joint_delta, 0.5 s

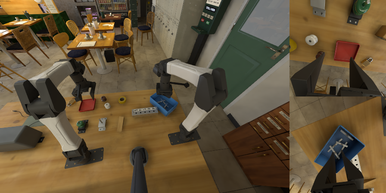R joints 18 2 103 77 92 -61, 311 -267 121, -3 -5 -100, -98 20 2, 22. L joints 2 22 80 77 92 -2, 391 296 115, 2 3 -100, 6 100 3, 75. Camera -85 -15 641, 63 -12 -77, -19 -98 0

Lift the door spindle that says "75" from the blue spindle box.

R572394598518509245500
